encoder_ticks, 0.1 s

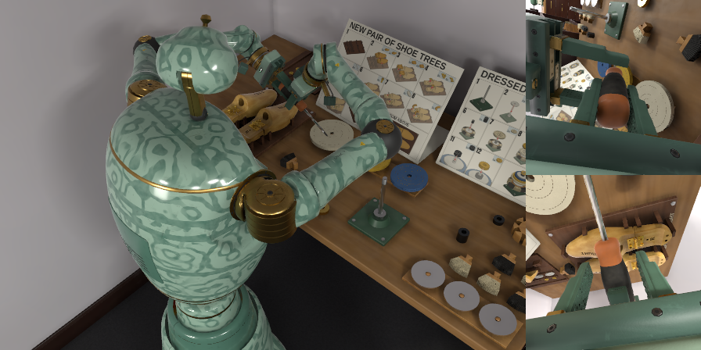R joints 99 6 -81 84 -105 85 136, 469 125 1047, -6 49 -87, -100 -10 1, 54. L joints 81 65 -71 112 145 -59 52, 467 149 1058, 9 -87 -49, -6 49 -87, 29. Torso joints 298. Base. Camera -345 -805 1982, 41 57 -71, 77 -63 -6
3174,2121,1128,3000,849,3010,3600,54,2972,2791,1235,3325,3698,1374,2644,29,298,0,0,2048

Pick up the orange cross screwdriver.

3174,2121,1129,3000,849,3009,3601,63,2971,2791,1236,3325,3700,1375,2643,19,298,0,0,2048
